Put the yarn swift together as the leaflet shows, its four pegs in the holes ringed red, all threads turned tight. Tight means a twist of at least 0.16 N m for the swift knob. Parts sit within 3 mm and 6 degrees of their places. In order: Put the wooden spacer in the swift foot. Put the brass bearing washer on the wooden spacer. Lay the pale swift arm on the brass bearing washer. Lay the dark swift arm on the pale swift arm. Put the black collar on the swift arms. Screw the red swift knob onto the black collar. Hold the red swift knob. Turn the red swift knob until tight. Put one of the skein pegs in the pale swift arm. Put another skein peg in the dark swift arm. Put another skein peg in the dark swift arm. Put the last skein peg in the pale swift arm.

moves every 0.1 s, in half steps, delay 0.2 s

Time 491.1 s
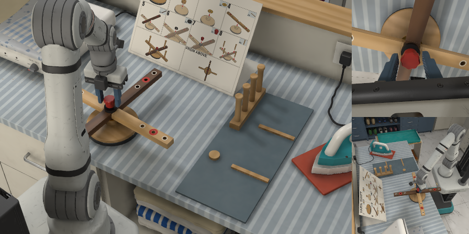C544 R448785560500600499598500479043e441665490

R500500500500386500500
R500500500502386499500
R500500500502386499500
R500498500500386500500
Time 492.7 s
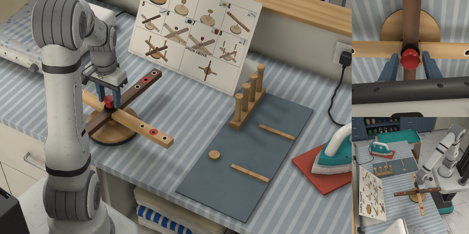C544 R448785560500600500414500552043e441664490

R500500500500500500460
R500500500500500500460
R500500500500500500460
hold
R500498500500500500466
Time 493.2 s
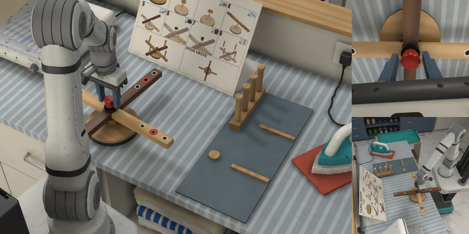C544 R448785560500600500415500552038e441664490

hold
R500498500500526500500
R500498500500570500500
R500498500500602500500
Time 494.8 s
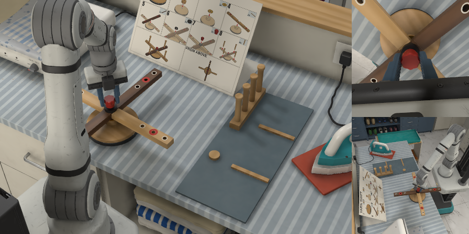C544 R448785560501600500600499508033e440665490

R499500498501614502500
R499500498500614503500
R499500498500614503500
R499500498501614502500
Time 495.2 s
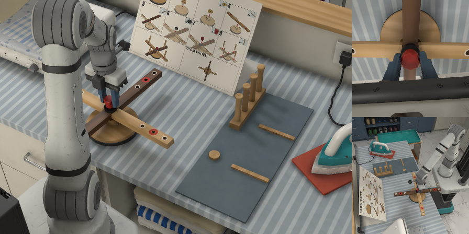C544 R448785560501600500579499439033e441665491

R499500498501614502500
R499500498501614502500
R499500498501616502500
R499500498501616502500
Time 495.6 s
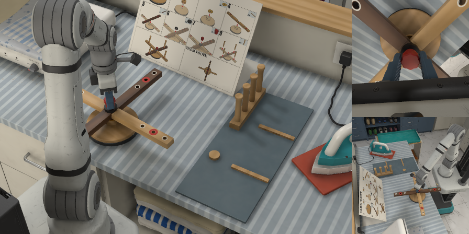C544 R448785560500600499498499400033e441665491

R499500498501614502500
R500500500501614502500
R500500500501614502500
R500500500500588500500
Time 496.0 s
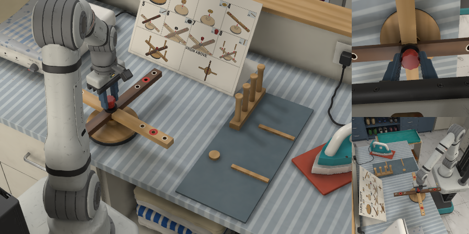C544 R448785560500600500431500427033e441665491

R500500500500544500500
hold
hold
R500500500500500500510
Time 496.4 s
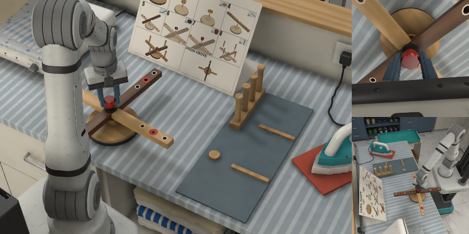C544 R448785560500600500405500470033e441665490

hold
hold
hold
R500498500500492500500
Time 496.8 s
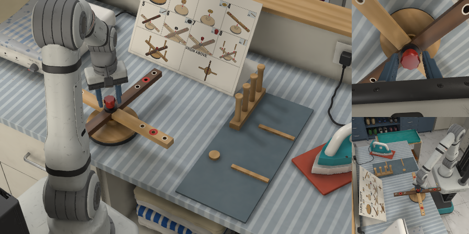C544 R448785560500600500405500470043e441665491

R500498500502454499500
R500500500502412499500
R499500498500390500500
R500500500500386500500
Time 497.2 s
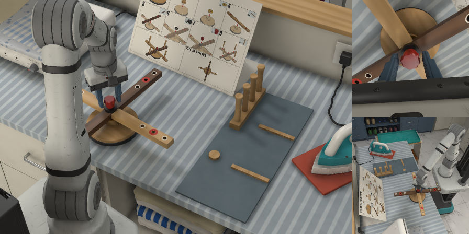C544 R448785560500600501419500441043e441664490

R500500500500386500500
R500500500500386500500
R500500500500386500500
R500500500500386500500
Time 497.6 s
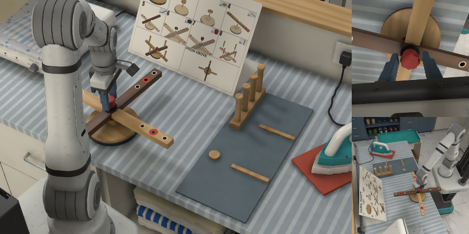C544 R448785560499600500479500402043e441664490

R500500500502386499500
R500498500502386499500
R499498498499386498500
R500500500499386498500
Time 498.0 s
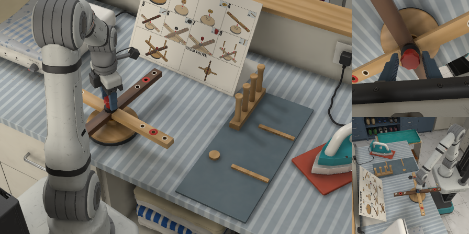C544 R448785560499600500559500419043e441665491

R500500500500386500500
R502500499500386500500
R502500499500386500500
R500500500502386499500
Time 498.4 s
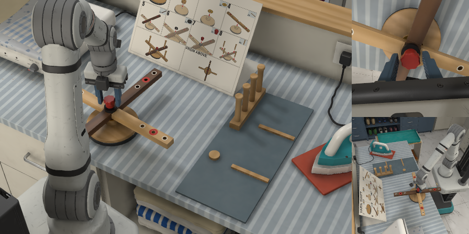C544 R448785560500600500599500489043e441665491

R500500500502388499500
R500498500500386500500
R500500500499386498500
R500500500502386499500
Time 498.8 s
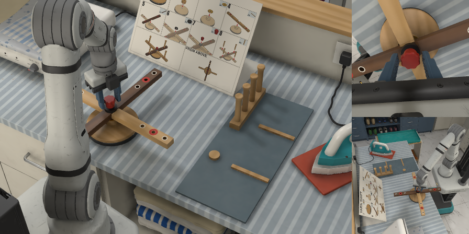C544 R448785559500600500575500566043e441664490

R499500498502386499500
R500498500500386500500
R500500500499386498500
R500500500500386500500
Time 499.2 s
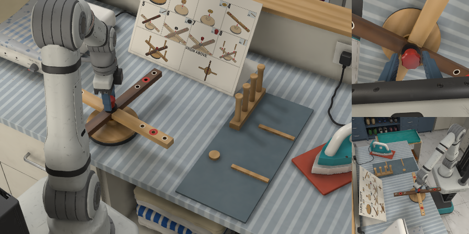C544 R448785559500600500501500600043e441664490

R500500500500386500500
R500500500502394499500
R500500500502432499500
hold
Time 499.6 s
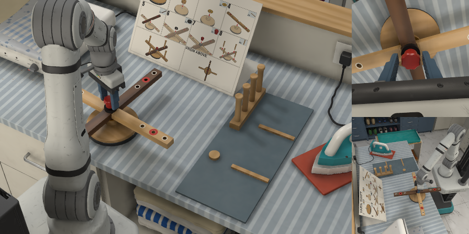C544 R448785560500600500427500568043e441664490

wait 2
R500500500500500500460
R500500500500500500460
R500500500500500500460
hold
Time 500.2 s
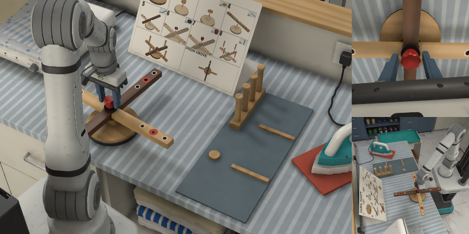C544 R448785560500600501415500552043e441664490

R500500500500500500466
hold
R500500500500526500500
R500500500498570501500
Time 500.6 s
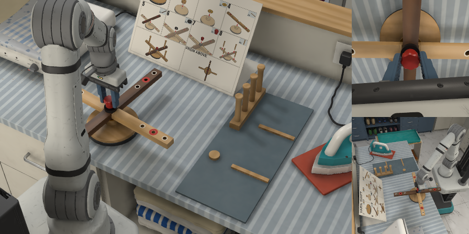C544 R448785560500600501414500552033e441664490

R500500500498602501500
R500500500500612500500
R502500499500614500500
R502500499501614502500
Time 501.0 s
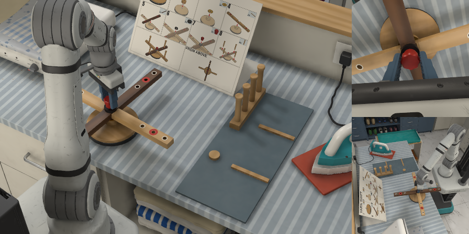C544 R448785560500600500444500583033e441665490

R502500499501614502500
R502500499501614502500
R502500499500614500500
R502500499500614500500
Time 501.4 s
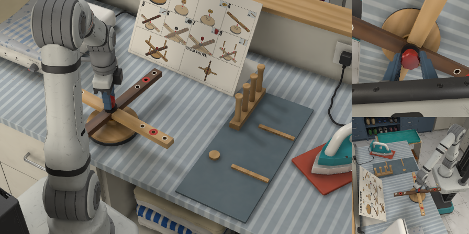C544 R448785560501600500524500597033e441665490

R500500497501614502500
R500500497500614503500
R500500497498614501500
R500500497498614501500
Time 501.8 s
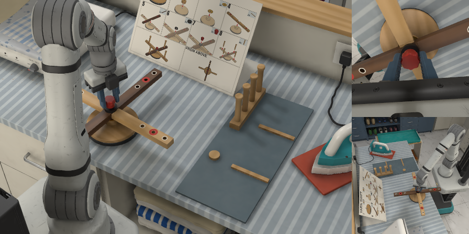C544 R448785560501600500588500548033e441665491

R500500497498614501500
R499500498500614503500
R499500498500614503500
R499500498500614503500
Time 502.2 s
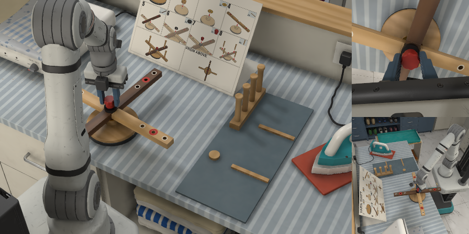C544 R448785560501600500590499457033e441665491

R499500498501614502500
R499500498501614502500
R499500498501614502500
R499500498501614502500
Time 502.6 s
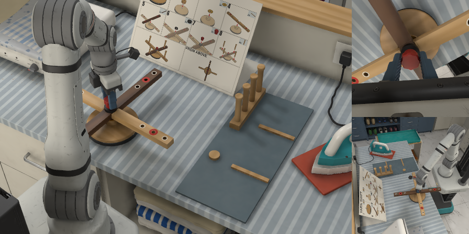C544 R448785560500600499539499408033e441665491

R499500498501614502500
R499500498501614502500
R500500500501614502500
R500500500501614502500
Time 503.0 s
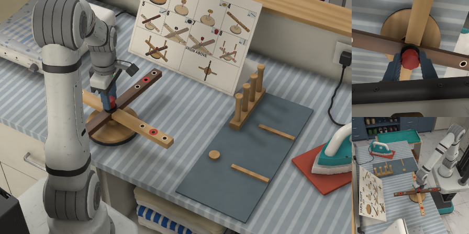C544 R448785560500600499457500410033e441665491

R500500500500590500500
R500500500500546500500
hold
hold
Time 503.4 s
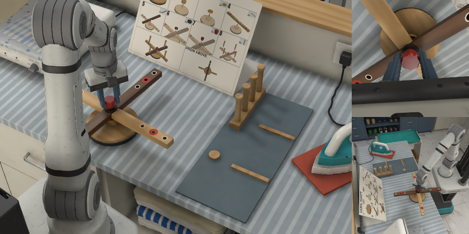C544 R448785560500600500406500465033e441665491

R500500500500500500510
hold
hold
hold
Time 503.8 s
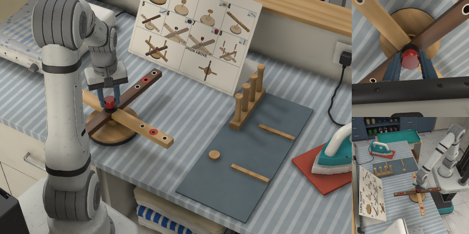C544 R448785560500600500404500470033e441665491

R500500500500492500500
R500500500500454500500
R500498500502412499500
R500498500502390499500
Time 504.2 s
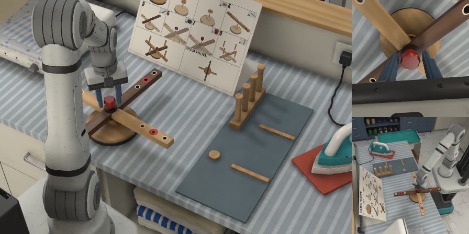C544 R448785560500600500406500465043e441665491

R499500498500386500500
R500500500500386500500
R500500500500386500500
R500500500500386500500
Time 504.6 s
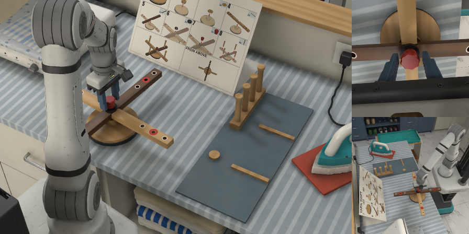C544 R448785560500600500450500414043e441665490

R500500500500386500500
R500500500502386499500
R500498500502386499500
R499498498499386498500
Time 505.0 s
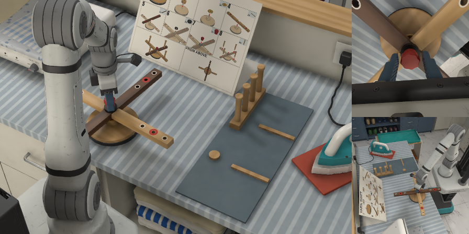C544 R448785560499600500540500408043e441665491

R500500500499386498500
R500502500500386500500
R500500500500386500500
R502500499500386500500
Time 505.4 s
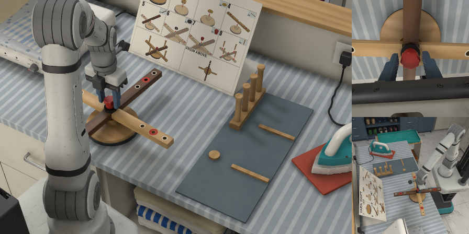C544 R448785560500600499591500459043e441665491

R500500500502386499500
R500500500502386499500
R500498500500386500500
R500498500499386498500
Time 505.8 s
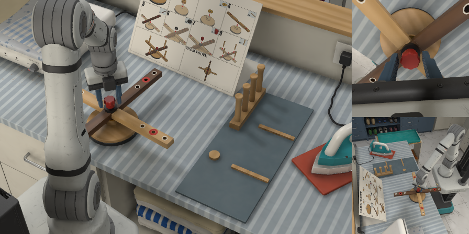C544 R448786560500600500587500549043e441665491

R500500500502386499500
R500500500502386499500
R500500500500386500500
R500500500500386500500
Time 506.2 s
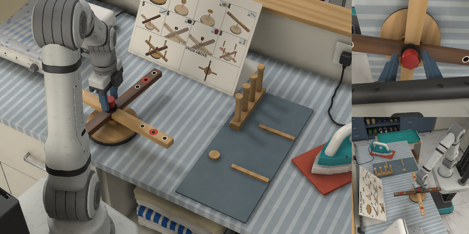C544 R448785560500600500531500595043e441665491

R500500500500386500500
R500498500502386499500
R500500500502394499500
R500500500500432500500
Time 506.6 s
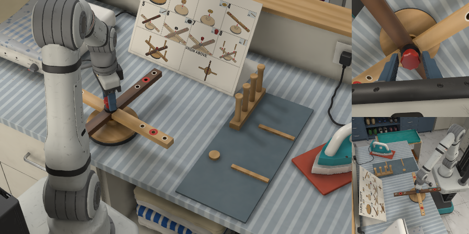C544 R448785560500600500442500581043e441665491

hold
hold
hold
R500500500500500500460
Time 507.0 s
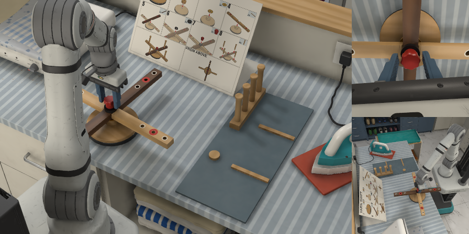C544 R448785560500600500414500552043e441665491

R500500500500500500460
R500500500500500500460
R500500500500500500463
hold
hold
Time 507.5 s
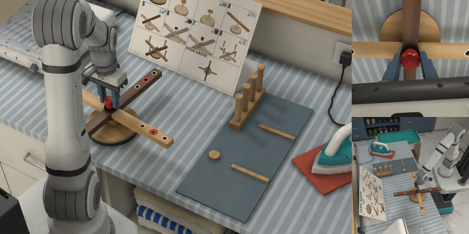C544 R448785560500600500414500552033e441665491

R500500500500526500500
R500500500500570500500
R500500500500602500500
R499500498500612500500
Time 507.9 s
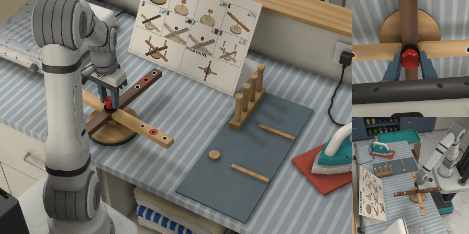C544 R448785560500600500422500563033e441665491

R499500498500614500500
R499500498500614500500
R499500498500614500500
R499500498498614501500
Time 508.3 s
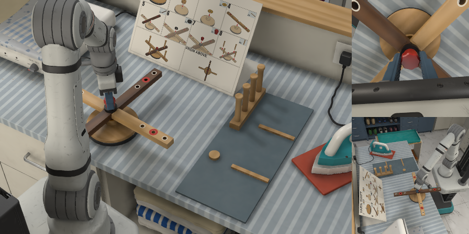C544 R448785560501600500503500600033e440665491

R499500498500614503500
R499500498501614502500
R499500498498614501500
R499500498498614501500
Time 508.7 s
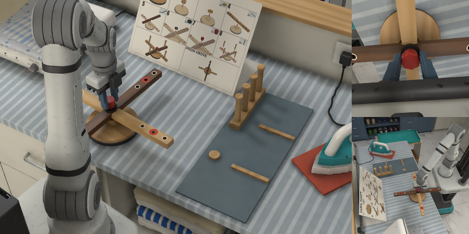C544 R448786560501600500569500572033e441665491

R499500498501614502500
R499500498500614503500
R499500498500614503500
R499500498500614503500
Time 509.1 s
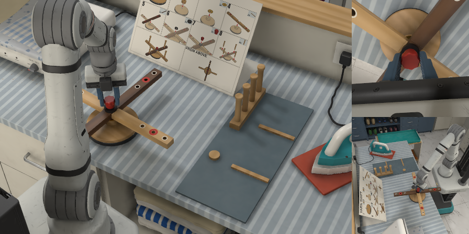C544 R448786560501600500600499498033e441665491

R499500498500614503500
R499500498500616503500
R499500498501616502500
R500500500501614502500
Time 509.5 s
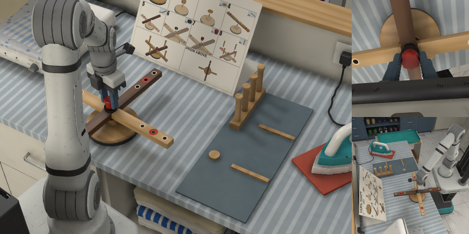C544 R448786560500600499557499418033e441665491

R500500500501614502500
R500500500501614502500
R500500500501614502500
R500500500501614502500
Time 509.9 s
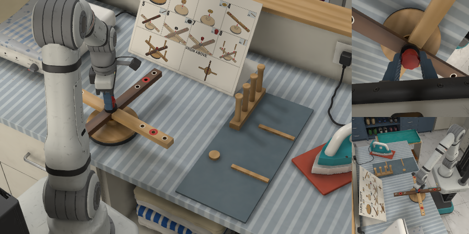C544 R448786560500600499487499401033e441665491

R500500500503614500500
R500500500503614500500
R500500500500590500500
R500500500500546500500
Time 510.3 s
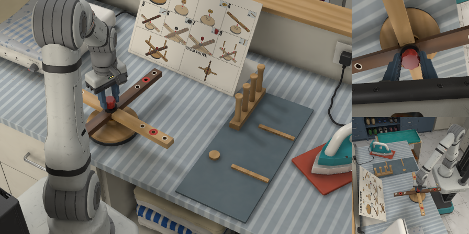C544 R448786560500600500418500443033e441665491

hold
hold
R500500500500498500510
hold
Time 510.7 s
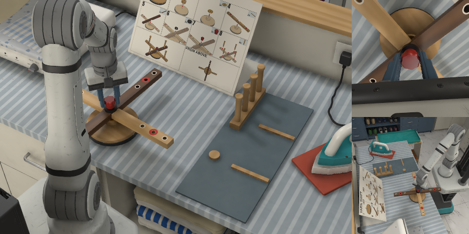C544 R448786560500600500404500471033e441665491

R500500500500500500500
hold
R499500498500492500500
R499500498500454500500
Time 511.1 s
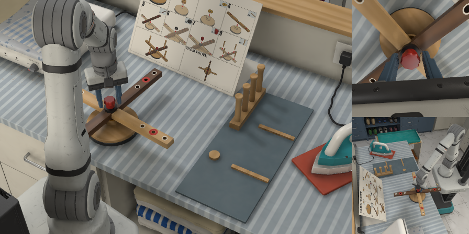C544 R448786560500600500405500470043e441665491

R500498500502412499500
R500498500502390499500
R500500500500386500500
R500500500500386500500
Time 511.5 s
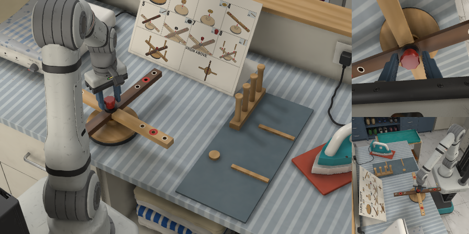C544 R448786560500600501433500426043e441665491

R500500500500386500500
R502500499500386500500
R500500500499386498500
R500500500502386499500
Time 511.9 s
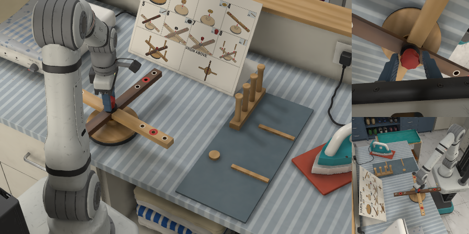C544 R448786560499600500510500401043e441665491

R500500500502386499500
R502498499500386500500
R500500500499386498500
R500500500500386500500
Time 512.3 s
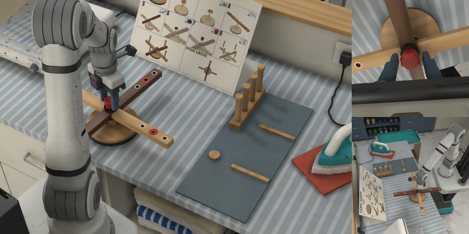C544 R448786560500600500581500441043e441665491

R499500498500386500500
R500500500500386500500
R500500500502386499500
R500500500502386499500
